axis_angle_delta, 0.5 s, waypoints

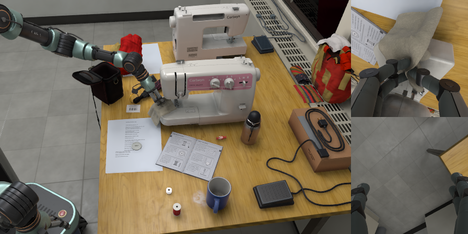R 656 -236 1123, 0 0 -100, 0 100 0, 126, tips 0 -75 146, 12 74 147, -12 74 147. L 562 568 957, 52 12 -85, -60 76 -26, 0, tips 0 6 143, 12 -7 144, -12 -6 145. Camera 1112 -395 1984, -31 63 -72, 89 46 2

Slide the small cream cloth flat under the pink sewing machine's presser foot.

right position: 0.0 0.0 0.0; rotation: 0.60 -0.80 0.03 0.1
left position: 0.7 0.1 -2.0; rotation: -0.97 0.06 -0.22 7.6; thumb: 0.0 -0.9 -0.5; index: 0.0 0.7 -0.3; middle: 0.0 0.8 -0.4
